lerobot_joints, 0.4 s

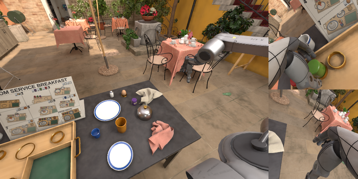R joints 56 104 -60 101 -102 54 -132, 559 -539 1085, 1 0 -100, 91 -42 0, 104, tips 9 -10 133, 25 112 135, 7 113 135, -11 113 131. L joints 2 81 -22 95 66 -34 21, 542 648 871, 0 0 -100, -100 -6 0, 61, tips 12 -12 134, 25 -90 136, 7 -90 136, -11 -44 71. Torso joints 759. Base. Head -20 41. Camera 133 -28 1466, 70 -26 -66, -34 -94 0
{"right_j1.pos": 55.7, "right_j2.pos": 103.7, "right_j3.pos": -59.9, "right_j4.pos": 100.8, "right_j5.pos": -102.4, "right_j6.pos": 54.0, "right_j7.pos": -132.4, "right_grip.pos": 100, "right_thumb_x.pos": 8.8, "right_thumb_y.pos": -10.0, "right_thumb_z.pos": 133.1, "right_index_x.pos": 24.9, "right_index_y.pos": 112.2, "right_index_z.pos": 134.9, "right_middle_x.pos": 6.5, "right_middle_y.pos": 112.7, "right_middle_z.pos": 135.3, "right_ring_x.pos": -11.4, "right_ring_y.pos": 113.1, "right_ring_z.pos": 131.3, "left_j1.pos": 1.6, "left_j2.pos": 81.4, "left_j3.pos": -22.3, "left_j4.pos": 95.0, "left_j5.pos": 65.9, "left_j6.pos": -34.3, "left_j7.pos": 20.9, "left_grip.pos": 59, "left_thumb_x.pos": 12.3, "left_thumb_y.pos": -12.2, "left_thumb_z.pos": 133.9, "left_index_x.pos": 25.5, "left_index_y.pos": -89.5, "left_index_z.pos": 135.5, "left_middle_x.pos": 7.2, "left_middle_y.pos": -89.9, "left_middle_z.pos": 135.7, "left_ring_x.pos": -10.9, "left_ring_y.pos": -43.5, "left_ring_z.pos": 71.3, "t1.pos": 759.3, "forward.pos": 0.0, "left.pos": 0.0, "turn_left.pos": 0.0, "pan.pos": -20.0, "tilt.pos": 41.2}

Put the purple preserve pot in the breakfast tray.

{"right_j1.pos": 55.7, "right_j2.pos": 103.8, "right_j3.pos": -59.9, "right_j4.pos": 100.8, "right_j5.pos": -102.4, "right_j6.pos": 54.0, "right_j7.pos": -132.5, "right_grip.pos": 100, "right_thumb_x.pos": 8.8, "right_thumb_y.pos": -9.9, "right_thumb_z.pos": 133.1, "right_index_x.pos": 24.9, "right_index_y.pos": 112.2, "right_index_z.pos": 134.9, "right_middle_x.pos": 6.5, "right_middle_y.pos": 112.7, "right_middle_z.pos": 135.4, "right_ring_x.pos": -11.4, "right_ring_y.pos": 113.0, "right_ring_z.pos": 131.4, "left_j1.pos": 0.3, "left_j2.pos": 86.6, "left_j3.pos": -19.6, "left_j4.pos": 98.5, "left_j5.pos": 69.8, "left_j6.pos": -35.6, "left_j7.pos": 22.0, "left_grip.pos": 63, "left_thumb_x.pos": 12.3, "left_thumb_y.pos": -10.1, "left_thumb_z.pos": 133.9, "left_index_x.pos": 25.5, "left_index_y.pos": -91.4, "left_index_z.pos": 135.5, "left_middle_x.pos": 7.2, "left_middle_y.pos": -91.9, "left_middle_z.pos": 135.7, "left_ring_x.pos": -10.8, "left_ring_y.pos": -43.5, "left_ring_z.pos": 71.4, "t1.pos": 759.4, "forward.pos": 0.0, "left.pos": 0.0, "turn_left.pos": 0.0, "pan.pos": -19.9, "tilt.pos": 41.3}
